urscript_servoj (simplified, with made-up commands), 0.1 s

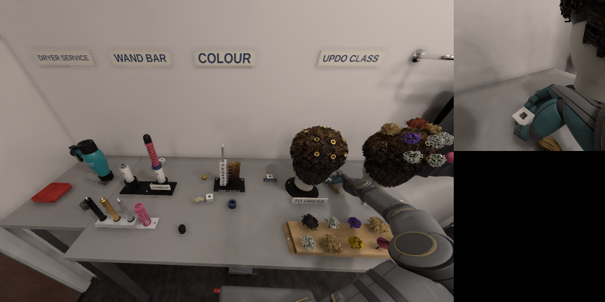R joints 74 49 45 82 7 12 9, 579 -333 21, 57 40 -72, 58 -81 0, 35, tips 13 15 105, 18 63 106, 3 63 105. Torso joints 348. Base. Camera 28 161 577, 82 3 -58, 3 -100 0
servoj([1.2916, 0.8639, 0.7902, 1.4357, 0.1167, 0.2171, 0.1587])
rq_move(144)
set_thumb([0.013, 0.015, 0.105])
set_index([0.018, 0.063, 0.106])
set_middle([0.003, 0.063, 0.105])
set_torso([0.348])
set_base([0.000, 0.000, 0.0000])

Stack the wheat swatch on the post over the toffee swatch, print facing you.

servoj([1.2854, 0.8675, 0.7869, 1.4343, 0.1158, 0.2128, 0.1596])
rq_move(197)
set_thumb([0.013, 0.023, 0.105])
set_index([0.018, 0.055, 0.106])
set_middle([0.003, 0.056, 0.105])
set_base([0.000, 0.000, 0.0001])
